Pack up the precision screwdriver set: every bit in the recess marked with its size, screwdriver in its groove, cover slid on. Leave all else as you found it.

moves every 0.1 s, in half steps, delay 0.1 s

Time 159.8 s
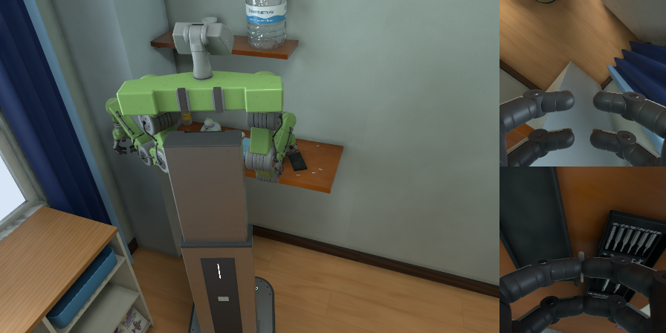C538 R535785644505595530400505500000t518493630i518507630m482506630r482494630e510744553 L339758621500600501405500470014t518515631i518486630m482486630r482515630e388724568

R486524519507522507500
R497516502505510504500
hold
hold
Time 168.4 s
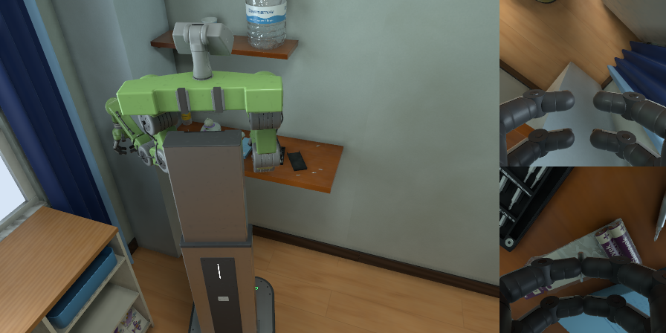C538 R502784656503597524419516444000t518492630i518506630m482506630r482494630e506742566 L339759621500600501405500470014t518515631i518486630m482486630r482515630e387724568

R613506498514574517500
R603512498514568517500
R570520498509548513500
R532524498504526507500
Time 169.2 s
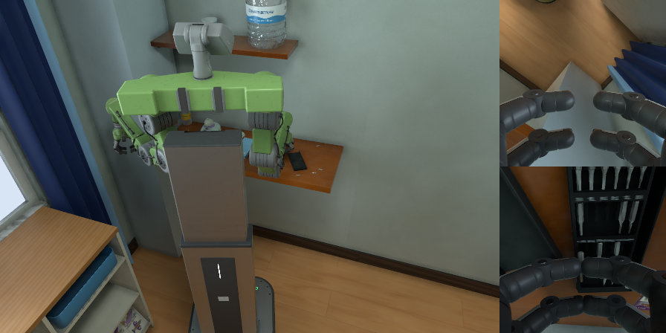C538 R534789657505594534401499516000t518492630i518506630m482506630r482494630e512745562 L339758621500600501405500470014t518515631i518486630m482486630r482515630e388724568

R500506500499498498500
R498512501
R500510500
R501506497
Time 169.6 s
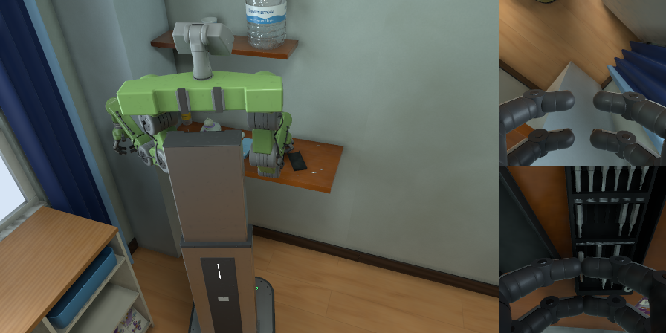C538 R534791657506594534401500515000t518492630i518506630m482506630r482494630e511745562 L339758621500600501405500470014t518515631i518486630m482486630r482515630e388724568

R500502496500500500500
R500498493t500504498i500493496m500494497r500506497
R501498494t500501499i500498499m500498499r500502499
Rt500499500i500501500m500501500r500499500
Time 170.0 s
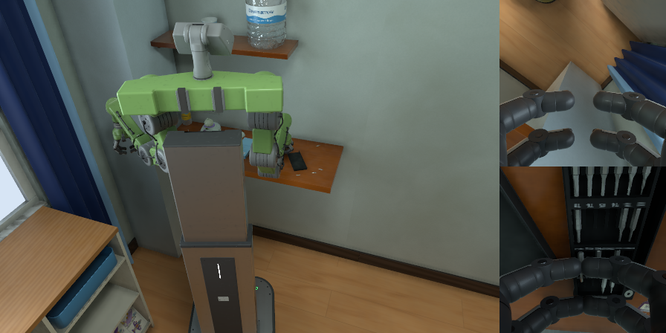C538 R533792656506594534401500515000t518492630i518506630m482506630r482494630e511745562 L339758621500600501405500470014t518515631i518486630m482486630r482515630e388724568

Rt500498500
Rt500498500i500502500m500502500r500498500
Rt500496500i500505500m500504500r500496500
Rt500498500m500504500r500496500
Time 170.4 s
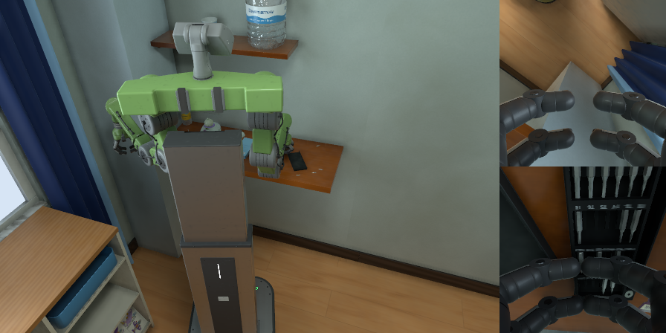C538 R534792656506594534401500515001t518491630i518507630m482507630r482492631e511746562 L339758621500600501405500470014t518515631i518486630m482486630r482515630e388724568

hold
Rm500502500r500498500
hold
Rt500499500
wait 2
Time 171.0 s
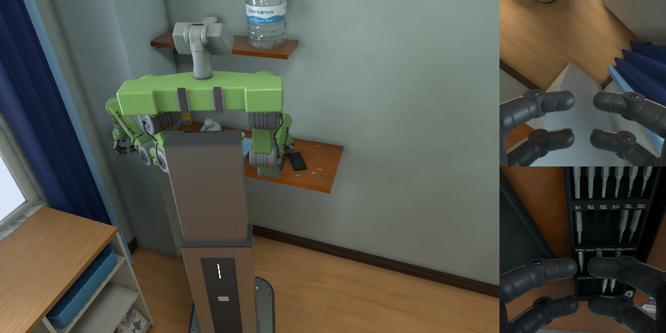C538 R534792656506594534401500515008t518488630i518512631m482512630r482488631e511746561 L339758621500600501405500470014t518515631i518486630m482486630r482515630e388724568

R506480494496492498500t500497500i500503500m500503500r500497500
R515462486494480494500
R542464461486460490500
R568474435479440485500
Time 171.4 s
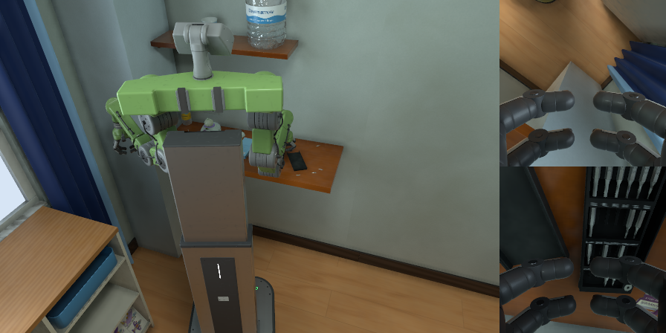C538 R536787654505595531400504504013t518485630i518514631m482514631r482486631e512744562 L339759621500600501405500470014t518515631i518486630m482486630r482515630e388724568

R582486424477432486500
R585496421476430489500
R587500420476428489500
R585500421476426492500
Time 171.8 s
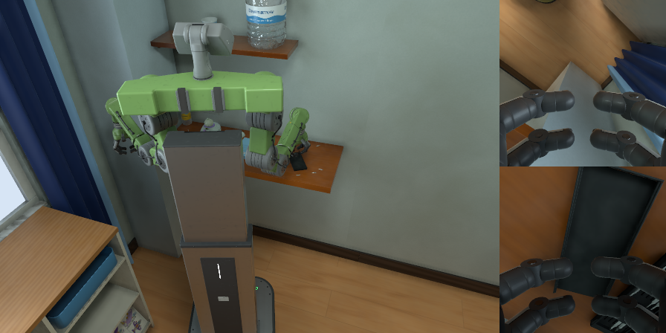C538 R553784637502599517412510453014t518485630i518515631m482515631r482485631e516741561 L339758621500600501405500470014t518515631i518486630m482486630r482515630e388724568

R582502424478428495500
R576508430479434497500
R551516450484454498500
R526520474492474498500
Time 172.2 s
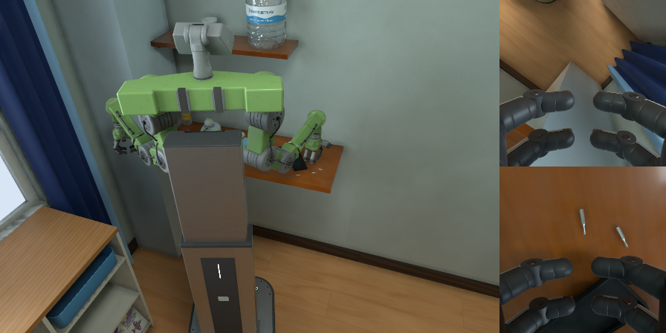C538 R570786622500600502447502415014t518485630i518515631m482515631r482485631e522736561 L339758621500600501405500470014t518515631i518486630m482486630r482515630e387724568

R510514489
R502504496497498499500
R501500497
hold
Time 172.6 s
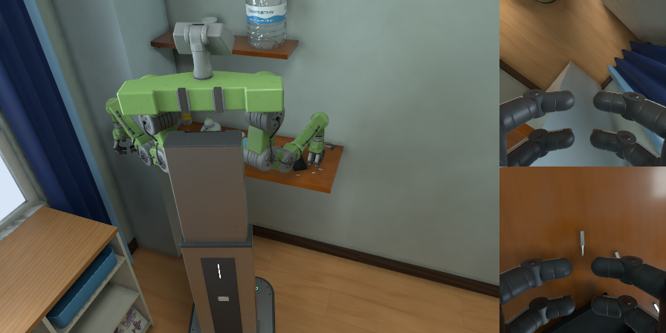C538 R572788620500600499454499411014t518485630i518515631m482515631r482485631e523736561 L339758621500600501405500470014t518515631i518486630m482486630r482515630e387724568

R501500497
R502506496
R506516494
R509528492503498501500
R509536492
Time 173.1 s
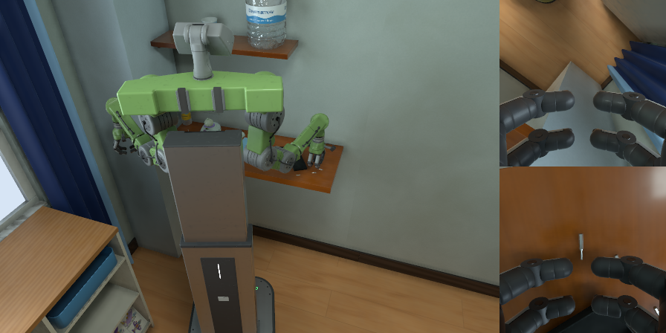C538 R573790619500600499453499412014t518485630i518515631m482515631r482485631e523736561 L339758621500600501405500470014t518515631i518486630m482486630r482515630e387724568

R506530494
R502518496
R501508497502498499500
hold
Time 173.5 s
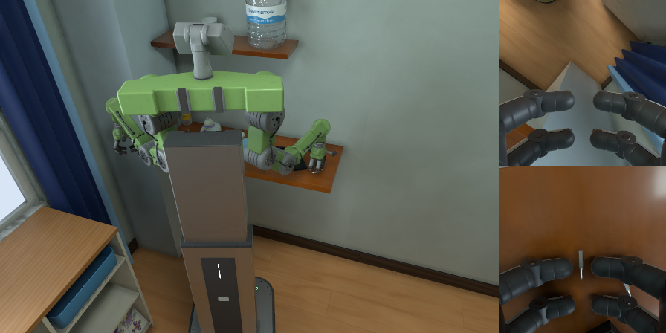C538 R574796618500600500454500411014t518485630i518515630m482515630r482485630e523738561 L339758621500600501405500470014t518515631i518486630m482486630r482515630e387724568

R501502497500500500500
Rt500504500i500498500m500498500r500502500
Rt500506500i500496500m500496500r500505500
Ri500496500
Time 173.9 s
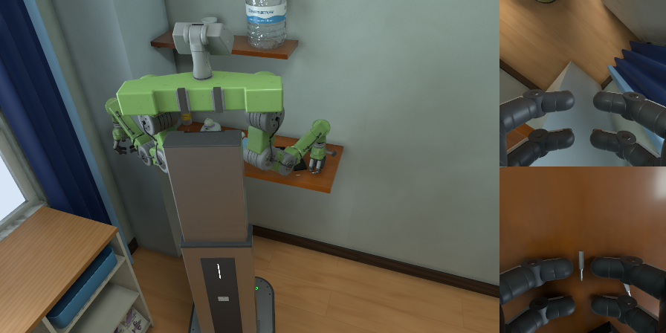C538 R574797618500600500455500411013t518486630i518514630m482514630r482485630e523739561 L339759621500600501405500470014t518515631i518486630m482486630r482515630e387724568

Rt500504500i500496500m500496500r500505500
Rt500503501i500496501m500496501r500504501
Rt500503501i500496501m500496501r500504501
R499502498t500503500i500496500m500496500r500505500
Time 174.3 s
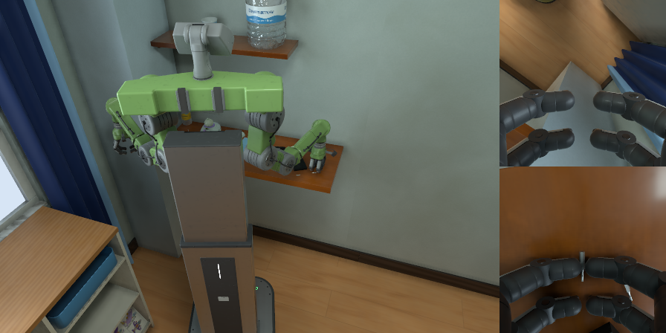C538 R574797618500600500455501411001t518492630i518509630m482509630r482491630e523739560 L339758621500600501405500470014t518515631i518486630m482486630r482515630e387724568

Rt500499499i500499499m500499499r500501499
Rt500501498i500496497m500497497r500503497
Rt500502498m500496497r500504497
Ri500496498
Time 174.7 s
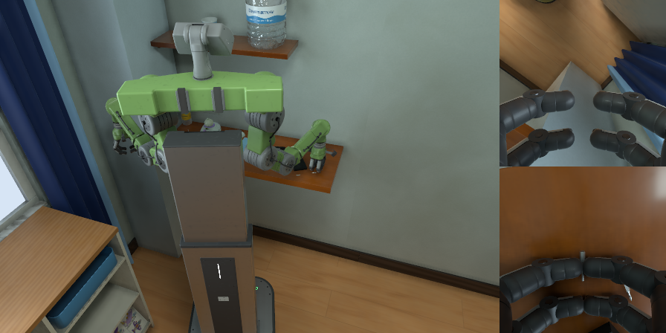C538 R574797618500600500455500411000t518493630i518507630m482507630r482494630e523739560 L339758621500600501405500470014t518515631i518486630m482486630r482515630e387724568

Rt500503499i500495498m500495498r500505498
Rt500504498i500494497m500494497r500505497
Ri500493497r500506497
hold
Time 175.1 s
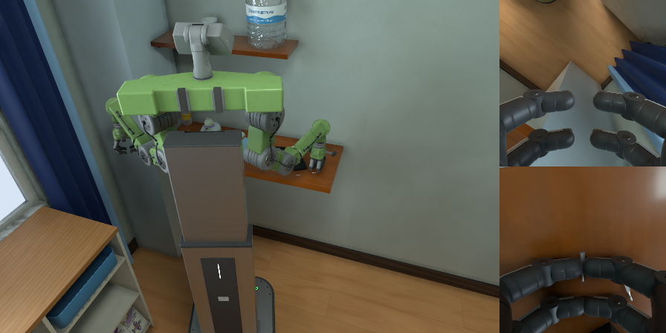C538 R574797618500600500455500411000t518493630i518508630m482506629r482494629e523739560 L339758621500600501405500470014t518515631i518486630m482486630r482515630e387724568

R499498498
R499480498503508501500
R494460502504518500500
R469446518510538501500t500505497i500492495m500493496r500507496
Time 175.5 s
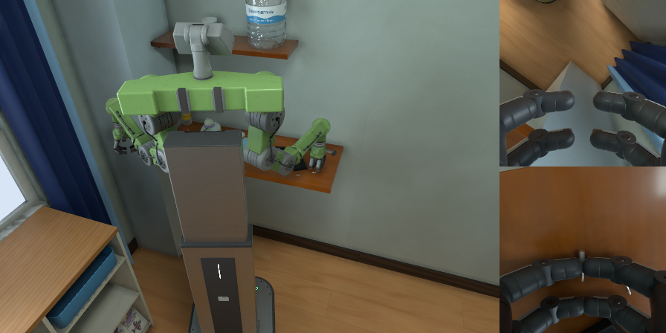C538 R574794618500600502451502413000t518493630i518507630m482506629r482494629e523738560 L339758621500600501405500470014t518515631i518486630m482486630r482515630e387724568

R440442536517556501500
R421462547518562502500
R413486554518562505500
R413500556518560510500
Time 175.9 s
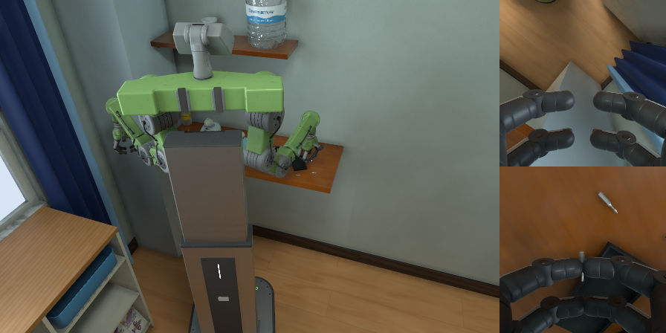C538 R560784627503599513420510441000t518493630i518507630m482506629r482495629e517739557 L339758621500600501405500470014t518515631i518486630m482486630r482515630e388724568

R414502555519558511500
R418502553519556511500
R418502550519556511500
R420506549519554514500
